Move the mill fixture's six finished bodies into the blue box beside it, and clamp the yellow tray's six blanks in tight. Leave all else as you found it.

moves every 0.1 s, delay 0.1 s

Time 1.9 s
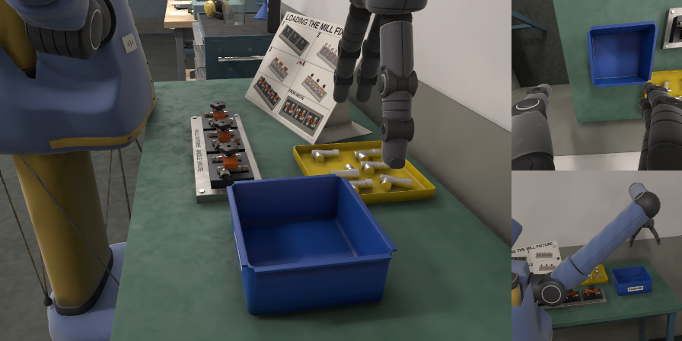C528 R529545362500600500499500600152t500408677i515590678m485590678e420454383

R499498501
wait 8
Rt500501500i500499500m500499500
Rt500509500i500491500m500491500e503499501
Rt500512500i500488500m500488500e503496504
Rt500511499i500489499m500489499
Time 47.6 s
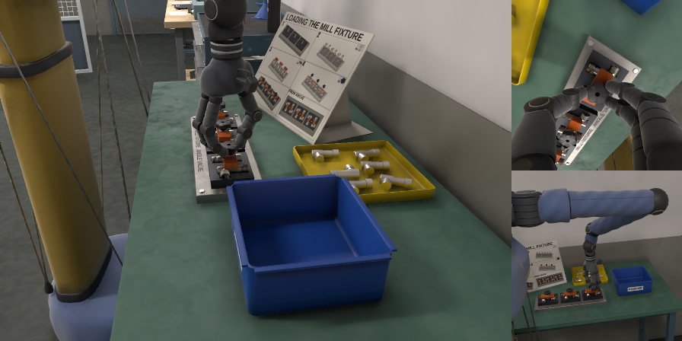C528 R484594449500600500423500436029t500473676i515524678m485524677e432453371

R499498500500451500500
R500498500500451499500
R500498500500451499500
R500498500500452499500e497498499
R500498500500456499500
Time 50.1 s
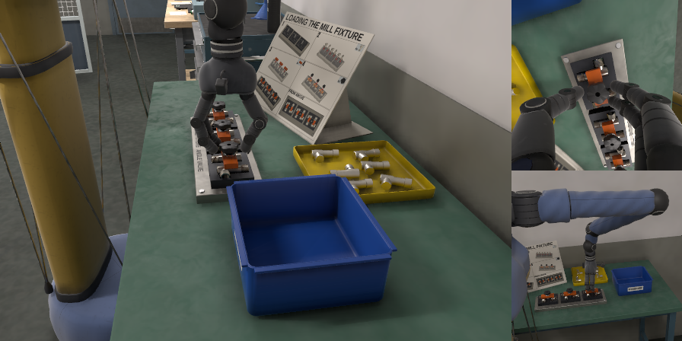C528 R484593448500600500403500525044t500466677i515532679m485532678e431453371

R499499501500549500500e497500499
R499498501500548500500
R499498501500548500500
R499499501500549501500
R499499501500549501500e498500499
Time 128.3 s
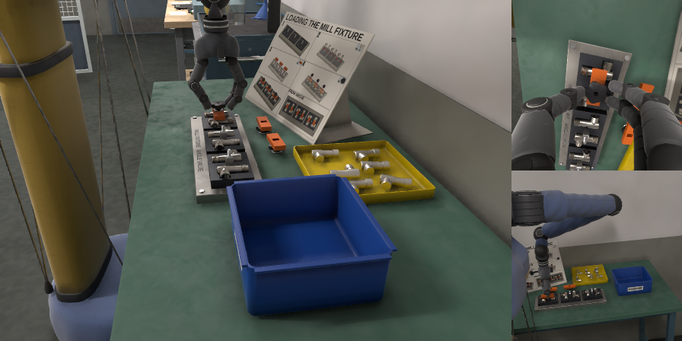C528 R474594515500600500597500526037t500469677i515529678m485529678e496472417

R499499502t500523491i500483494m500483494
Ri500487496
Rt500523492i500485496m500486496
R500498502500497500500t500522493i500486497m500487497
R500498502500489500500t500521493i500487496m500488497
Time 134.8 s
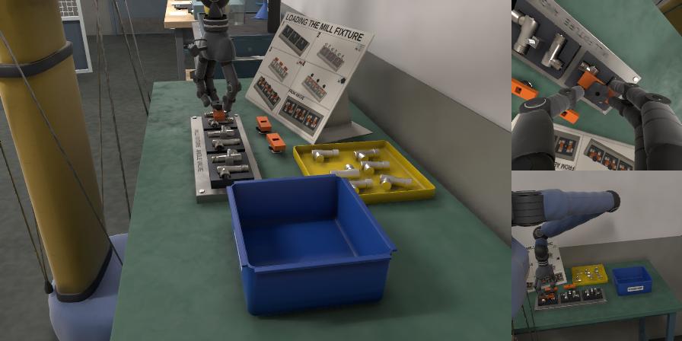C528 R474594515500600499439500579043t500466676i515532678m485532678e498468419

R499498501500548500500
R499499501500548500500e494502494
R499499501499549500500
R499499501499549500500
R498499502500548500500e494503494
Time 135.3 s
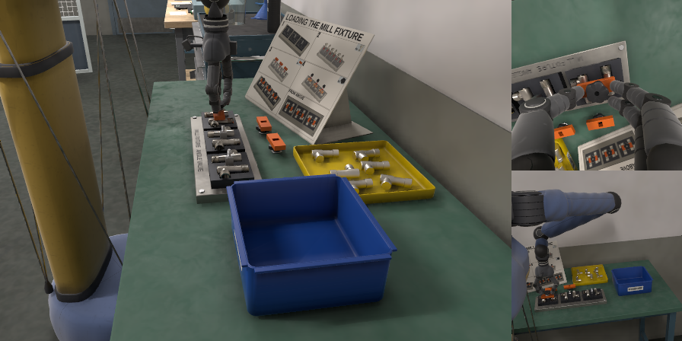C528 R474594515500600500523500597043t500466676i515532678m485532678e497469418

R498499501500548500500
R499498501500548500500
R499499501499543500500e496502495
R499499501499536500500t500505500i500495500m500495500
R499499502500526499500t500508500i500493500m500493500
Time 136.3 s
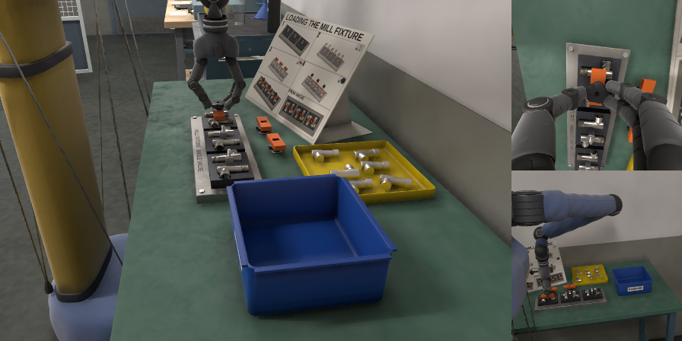C528 R474594515500600500598500520030t500472676i515524677m485524676e495472417

R500498502500497500500t500519494i500488497m500489497
R500498502500490500500e499496498
R500498502500481500500
R500498502500469500500i500488496
R500498502500460500500e499496498
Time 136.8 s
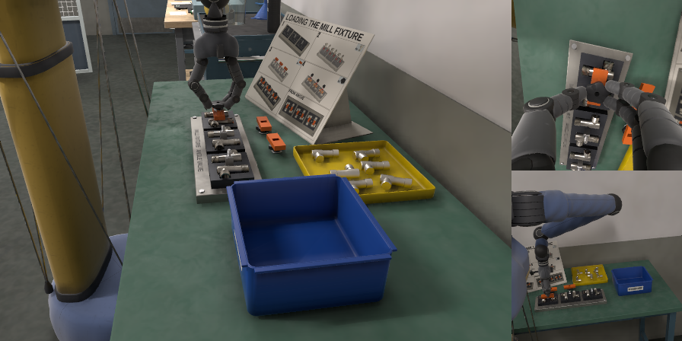C528 R474594515500600500595500533028t500472676i515524677m485523677e496471417

R500498502500454499500
R500498502500451500500e499496497
R499498502500450500500
R499498502501449500500e498494497
R499498502501449500500
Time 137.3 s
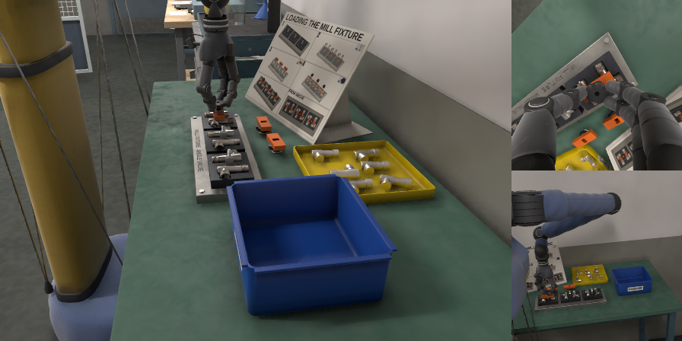C528 R474594515500600499542501591028t500472676i515524677m485523677e497470418

R499498502500449500500
R499498502500450500500e499496498
R499498502500450500500
R499498502500450500500e499496497
R499498502500451500500e500495498
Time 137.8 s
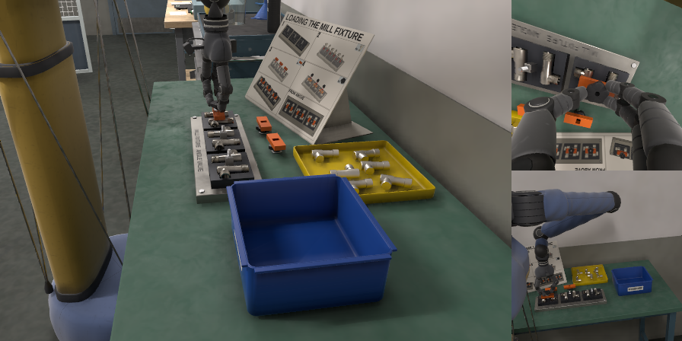C528 R474594515500600500454500589028t500473676i515524677m485523677e498468419

R498498501500451500500
R498498501500451500500e499496497
R498498501500451500500
R498498501500451500500e499495495
R499498501501451500500
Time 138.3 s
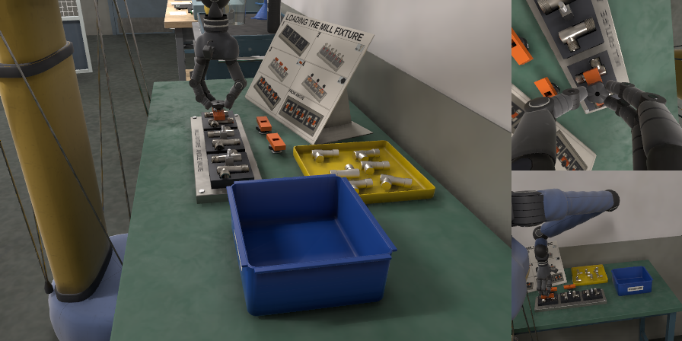C528 R474594516500600499402500519028t500473676i515524677m485523677e499466420

R499498501500451500500e499495496
R499498500500451500500
R499498500500451500500e499494497
R499498500500451500500
R499498500500450500500e499495496
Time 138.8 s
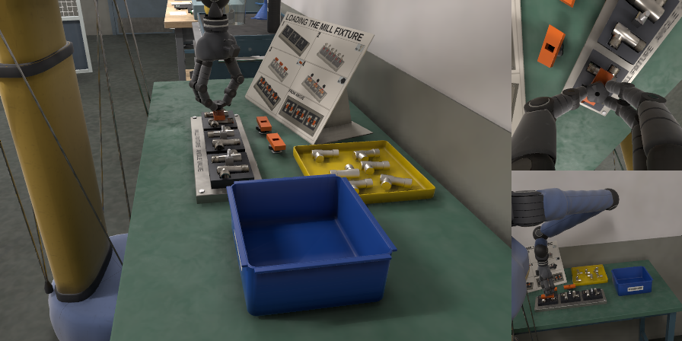C528 R474594516500600500424499435028t500473676i515524677m485523677e500464421

R500498500501451500500e497494496
R500498500501451500500
R500498500500451499500
R500498500500451499500e500494500
R500498501500451500500
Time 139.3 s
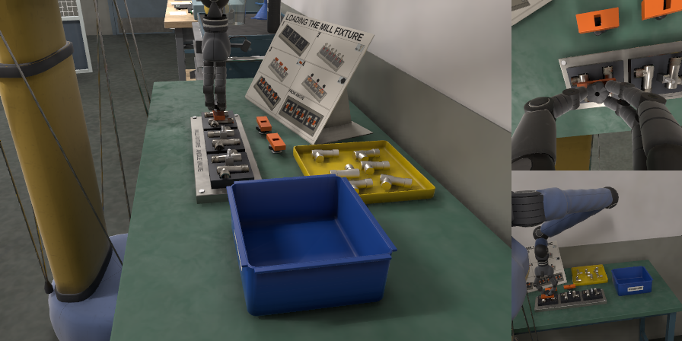C528 R474594516500600500504500400028t500473676i515524677m485523677e501463422

R501498501500451500500
R501498501500451500500e499495497
R501498501501453500500
R501498501500457500500
R500498501500466500500t500509497i500493498m500494498e498497496
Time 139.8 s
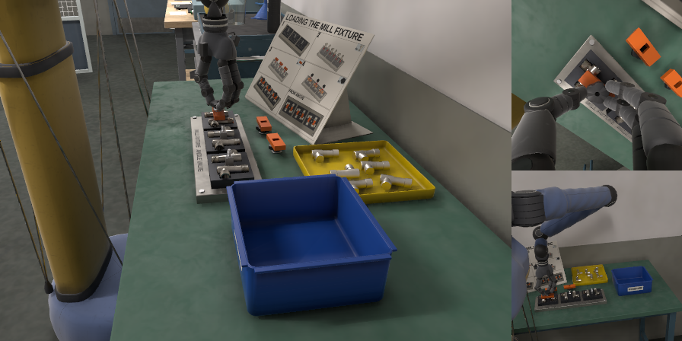C528 R474594515500600500580500441028t500473676i515524677m485523677e502460423

R501498502500477500500t500501500i500500501m500500501
R500498502500489500500t500499500i500502500m500502500
R500499502500501499500t500498500i500503500m500503500
R500499501500515499500t500497499i500504499m500504499e496500495
R500499501500528500500i500504500
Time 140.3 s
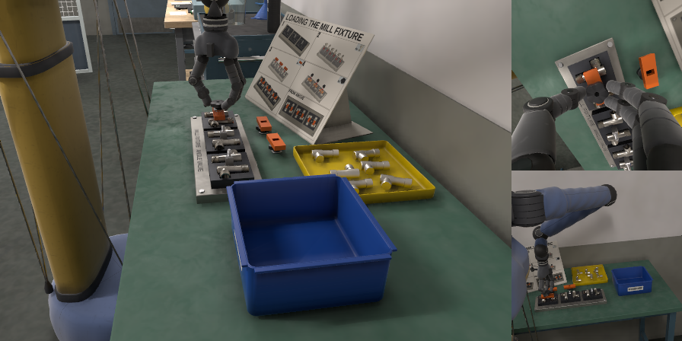C528 R474594516500600499596500472033t500470677i515526678m485525677e503460424

R499499501500538500500t500498500
R499499501500545500500t500499500e494502493
R498499501500548500500i500502500m500502501
R499498501500548500500m500503501
R499499501499548500500m500503501e496503494
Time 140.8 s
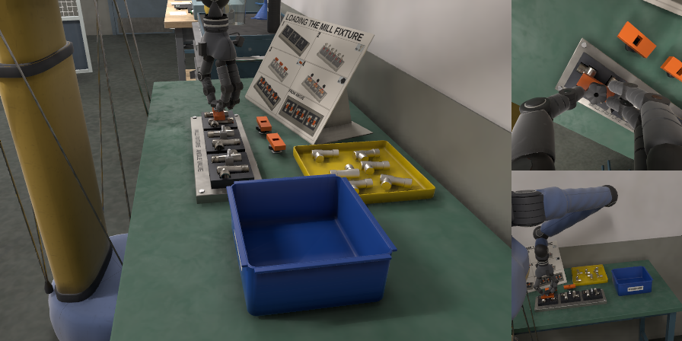C528 R474594515500600500555500417040t500467676i515530677m485529677e502461422

R499498501499549500500i500501501
R499499502499549500500
R499499501500548500500e494502494
R499499501500548499500
R499498501499549499500
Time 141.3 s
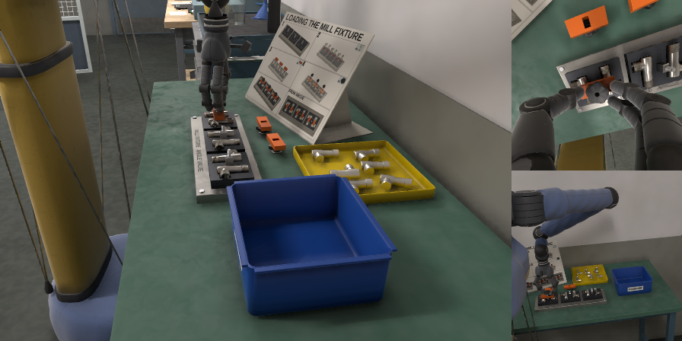C528 R474594515500600500470500405042t500467676i515532678m485531678e501463421

R499499501499549500500e496503495
R499499501500548500500
R499499501500548500500
R498499501499549500500e496504495
R499499501499548500500
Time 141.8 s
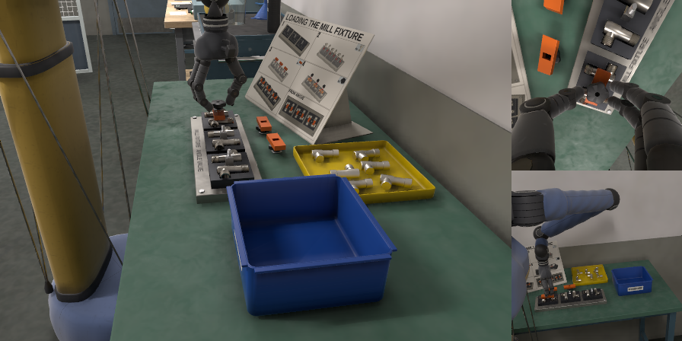C528 R474594515500600500407500463042t500467676i515532678m485531678e499465420

R499499502500548500500e495501494
R499499502500549500500
R499498501499549500500
R499499501499548500500e496503495
R499499501500548500500
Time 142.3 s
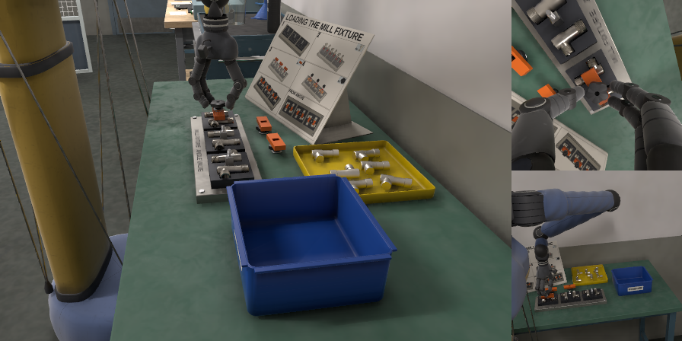C528 R474593516500600500413500550042t500467676i515532678m485531678e499467419

R499499501500549500500e494502495
R498499501499549500500
R499498502499548500500
R499499502500548500500e495501495
R499499501500548500500
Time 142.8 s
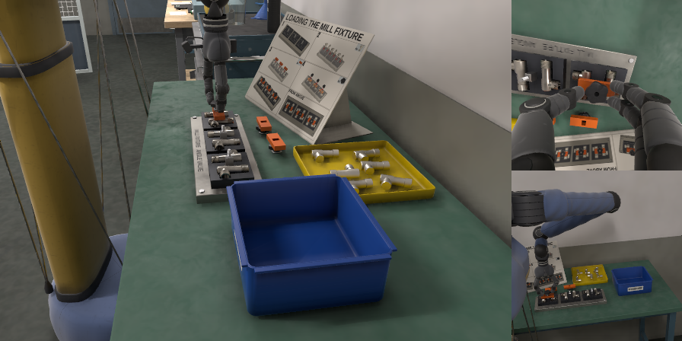C528 R474594516500600500484500599042t500467676i515532678m485531678e498469419

R499499500500549500500
R499499501499549500500
R499499501499548500500e496503495
R499499502500548500500
R499498501500544499500e495500494
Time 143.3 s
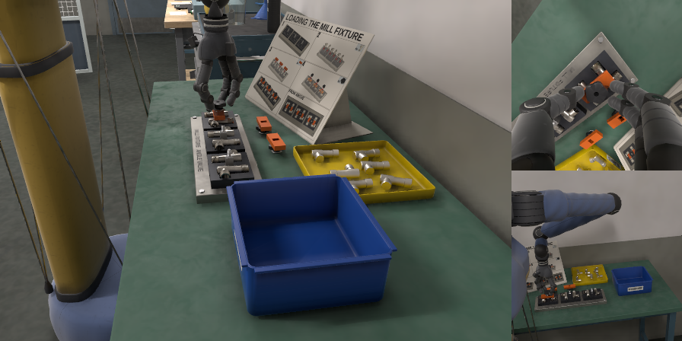C528 R474594515500600500566501575042t500467676i515532678m485531678e497470418

R498499501499538500500t500502501i500496500m500497501
R499499501500528500500t500511501i500489500m500490501
R499499501500518500500t500504499i500496499m500497499
R499498501500509500500t500510496i500493497m500493497
Rt500515494i500490496m500490496
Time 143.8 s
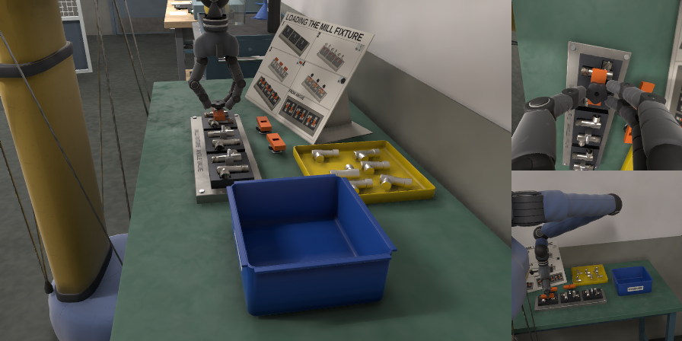C528 R474594515500600500597500523032t500471677i515525678m485525678e496471417

Rt500518494i500488496m500489496
Rt500519494i500487497m500488497
hold
R500498502500492499500
R500498502500483499500i500488496
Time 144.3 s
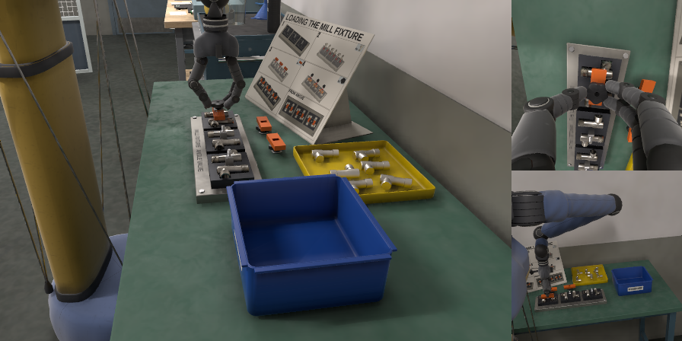C528 R474594515500600500598500521028t500472676i515523677m485523677e496471417

R500498502500471500500e499495498
R500498502500462500500
R500498502500455500500
R500498502500451500500e499496497
R500498502500450500500
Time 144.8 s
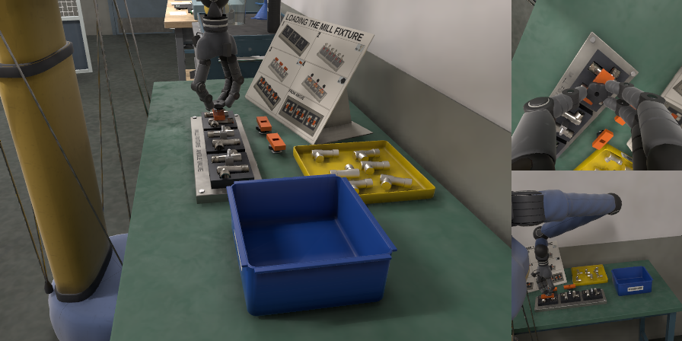C528 R474594515500600500567500574028t500472676i515523677m485523677e496470418

R499498502500450500500e500494496
R499498502500450500500
R499498502500449500500e499496497
R499498502500449500500
R499498502500450500500e499496496
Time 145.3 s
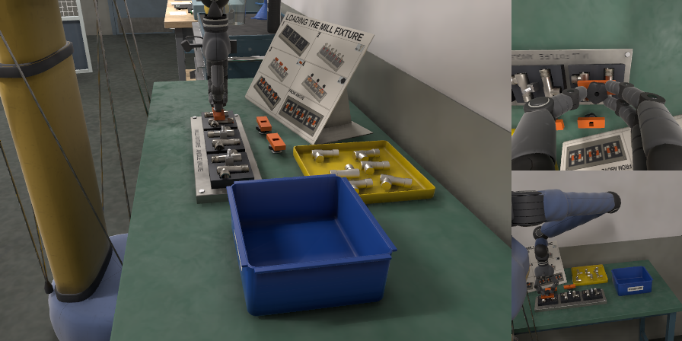C528 R474594515500600500483500599028t500472676i515523677m485523677e498469419

R499498501500450500500e499495497
R499498501500450500500
R499498502500451500500e499496496
R499498502501451500500e498494497
R499498501500450500500
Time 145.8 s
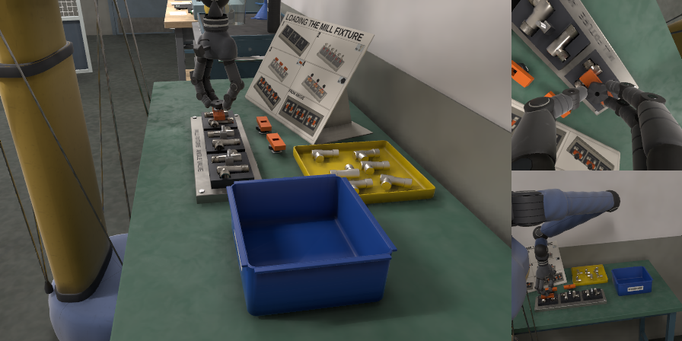C528 R474594516500600500412500548028t500473676i515524677m485523677e499467420

R499498501500451500500
R499498501500451500500m500488496e499495497
R499498501500451500500
R499498501500451500500e499496497
R499498501501451500500e497494494
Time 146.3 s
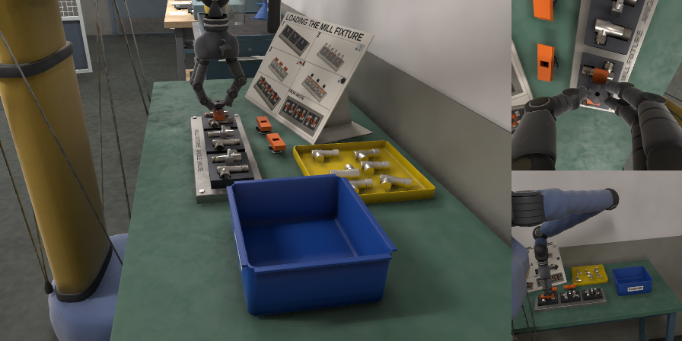C528 R474593516500600499408499460028t500473676i515524678m485524677e500465421

R499498501501451500500
R499498500500451499500
R499498500500451499500e498496496
R499498501500451500500
R500498501500451500500e499494496
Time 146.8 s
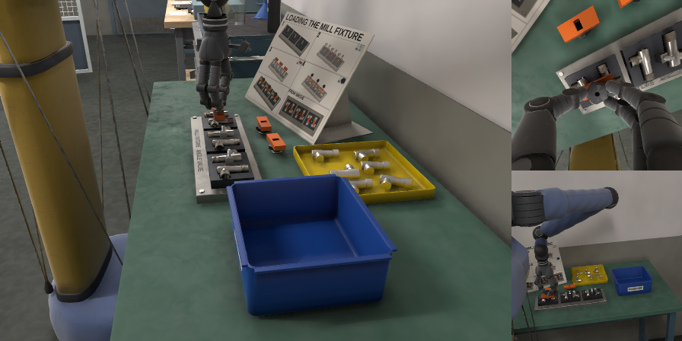C528 R474593516500600500474500403028t500473676i515524677m485524677e501463422

R500498500500451500500t500517494m500487495
R500498500500450500500
R500498501500450500500e499495495
R500498501501451500500
R500498501500453500500e500494498
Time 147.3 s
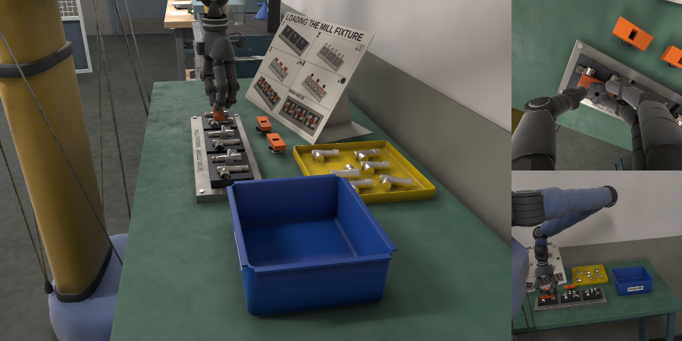C528 R474593516500600500560500420028t500473676i515524677m485523677e502461423

R500498501500457500500
R500498501500464500500t500511497i500493498m500492498
R500498501500474500500t500502500i500499500m500499500e498496496
R500498501500486500500t500499500i500501500m500501500
R500498502500499500500t500498500i500503500m500503500
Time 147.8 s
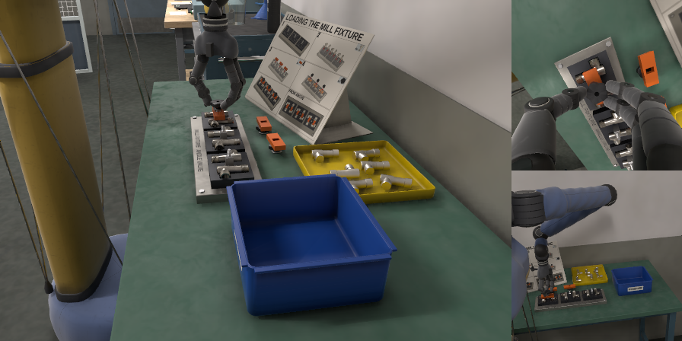C528 R474593515500600499596500472030t500471677i515524678m485524677e503460423

R500499502500512500500t500497500i500504500m500504500
R499499501500525500500t500497499i500506500m500506500
R499499501500536500500t500497499i500505500e494502493
R498499501500543500500m500504500
R498499501499547500500t500499500i500502500
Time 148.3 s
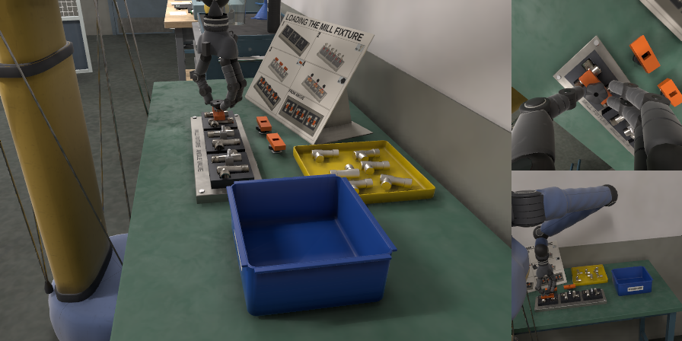C528 R474593516500600500578500437041t500466676i515531678m485530677e502460423

R498499501499548500500e496503495
R499499501499548499500t500501500
R500499501499548499500
R499499501500548500500e494502493
R499498501500548500500
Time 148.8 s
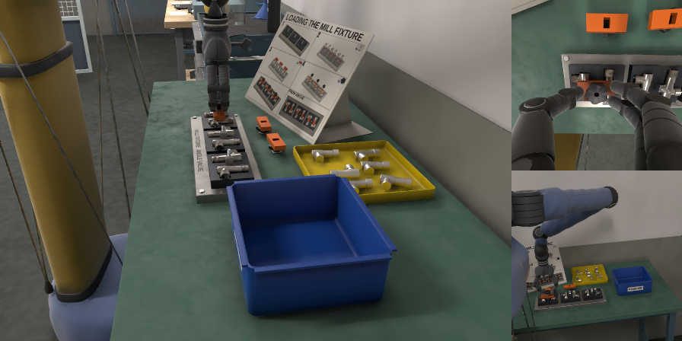C528 R474593515500600500501500400043t500466676i515532678m485532678e501462422

R499498501500548500500
R499499502499548500500e496504495
R499499501499548500500
R499499501499548500500e496502495
R498499501499548500500
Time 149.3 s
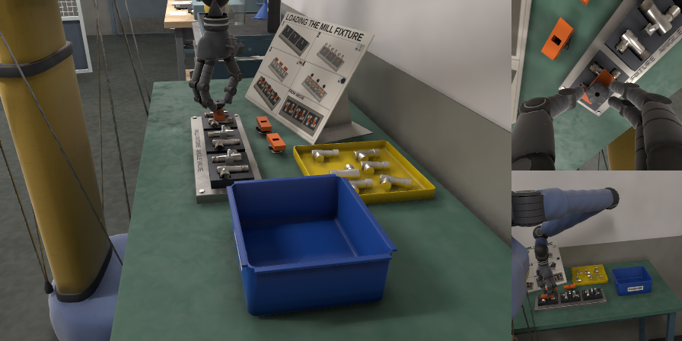C528 R474593515500600500424500436043t500467676i515532678m485532678e500464421

R499499501500548499500
R499499501500548499500e494503494
R499499501500548500500
R499498502499548500500
R499499502499548500500e497502495
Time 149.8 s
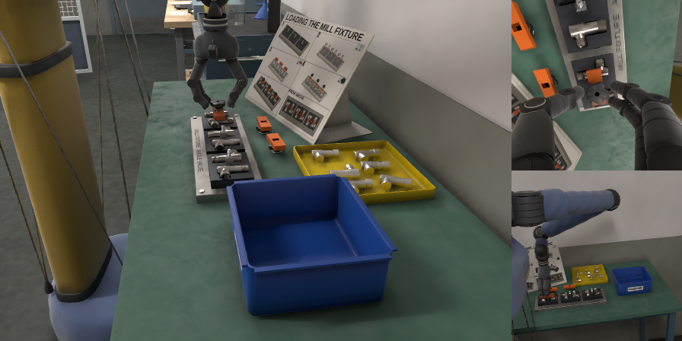C528 R474593515500600500402500518043t500467676i515532678m485532678e499465419

R499499502500548500500
R499499501500548500500
R498499500499546500500e496503495
R499499501499541500500
R500499502500532500500t500507500i500492500m500493500
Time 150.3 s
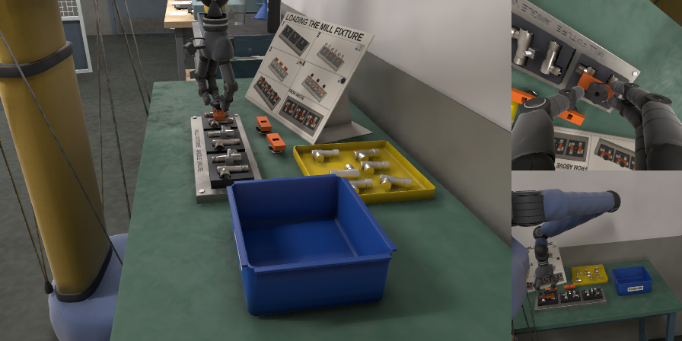C528 R474593515500600500450500586043t500467676i515532678m485532678e498467419

R499499501500522500500t500501500i500499500m500500501e496498494
R499498501500512500500t500507498i500495499m500495499
R499498502500505500500t500512496i500491497m500491497
Rt500519494i500485496m500485496
hold
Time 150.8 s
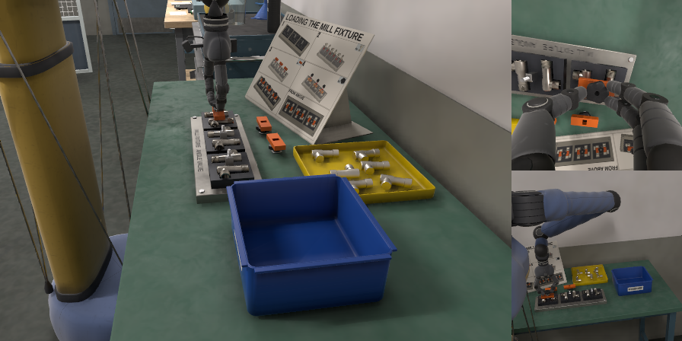C528 R474593515500600500477500597030t500472675i515525677m485524676e498467419

Rt500518494i500488497
R498499502500495500500m500490497
R498499502500488500500
R498498502500478500500
R498498502500469500500
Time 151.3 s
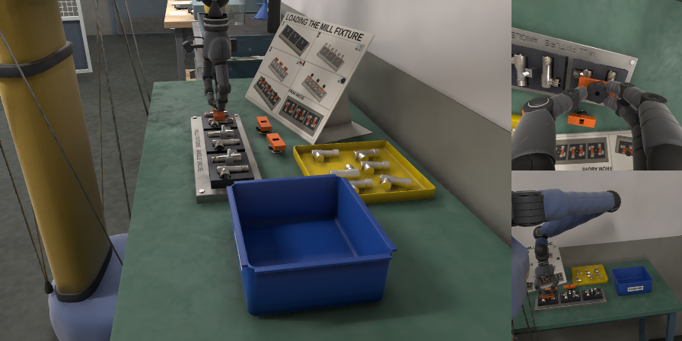C528 R474593515500600500466500594028t500473675i515524677m485523676e498467419

R498499502500461500500e499497497
R498499502500455500500
R498498501500452500500
R498498501500451500500e499496498
R498499501500451500500
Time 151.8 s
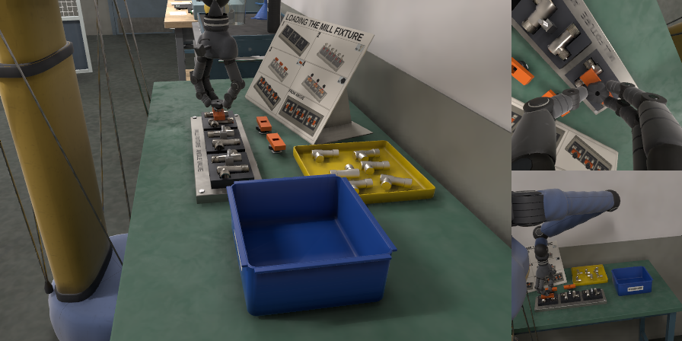C528 R475593516500600500411500545028t500473675i515525677m485524677e499467419

R498499501500451500500e499496497
R498498500501451500500
R498498500501451499500e497494496
R498499500500452499500
R499499500500452500500
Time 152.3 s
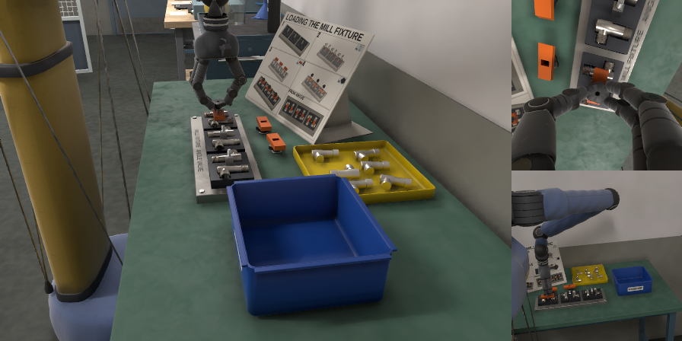C528 R474593516500600500409500459028t500473675i515525677m485524677e500464420

R499498500500451500500
R499498500500451500500e499495498
R499499500500452500500
R500499500500452500500
R500498500501452500500e496495494
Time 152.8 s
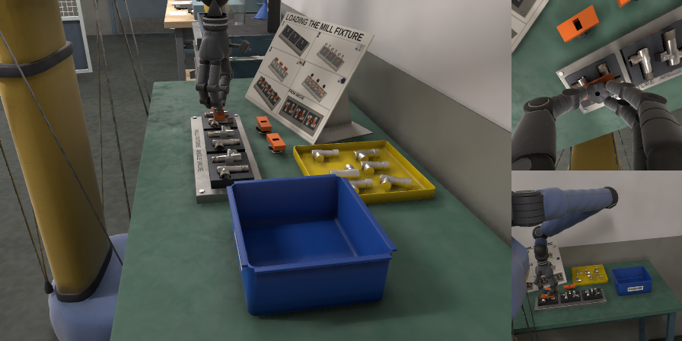C528 R474593516500600499473499404028t500473675i515525677m485524677e501463422

R500498500501456500500
R500499500500462499500
R500498501500472499500
R500496501500482500500e498495498
R500496501500491500500e498494495
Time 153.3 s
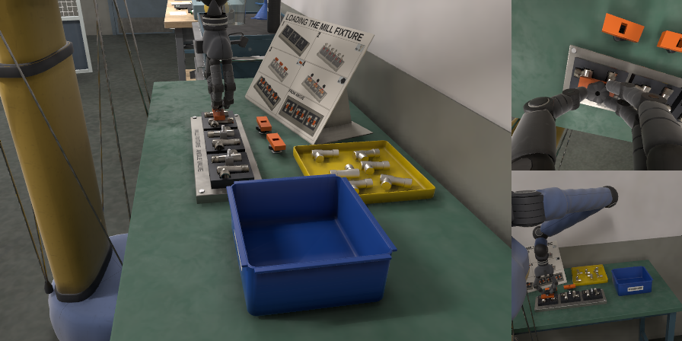C528 R474593516500600500539500408028t500473675i515525677m485524677e502462422

R500497501
hold
R500498501500500500500
hold
hold
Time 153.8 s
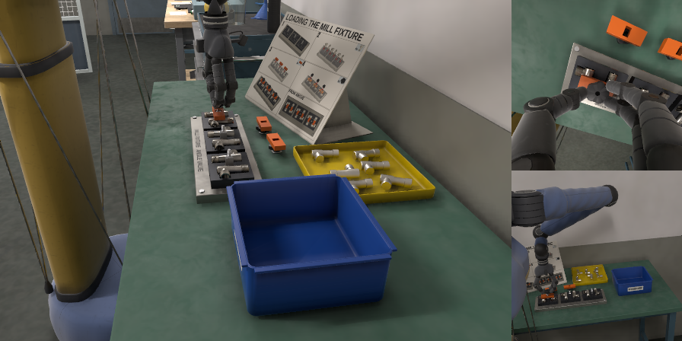C528 R474592516500600500544500410028t500473675i515525677m485524677e502460422

R500490501
R500482503499504499500
R504484508499517499500
R507491514500531500500e506493508
R511496518500540500500
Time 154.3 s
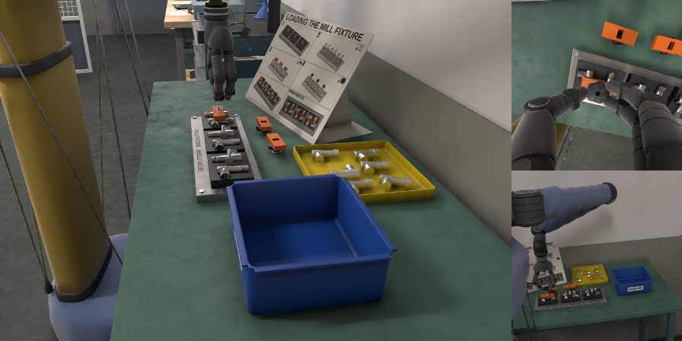C528 R476587517500600500529500404028t500474675i515525677m485524677e503457424

R512497520499544500500
R512499521499545500500
R511500521500546500500e507505512
R511503520500546500500e506506511
R512507520500547499500e506510513
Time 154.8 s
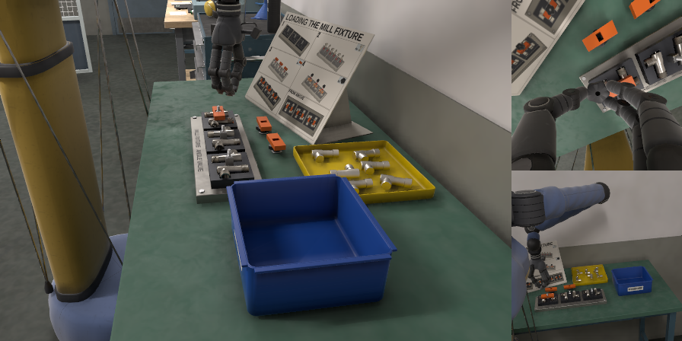C528 R482587528500600500450500413028t500474675i515525677m485524677e509458433

R513513521500548499500e506514515
R513517521500548500500i500487496m500489497
R512519521500548500500
R512520520500548499500
R511520520500545499500e501524512
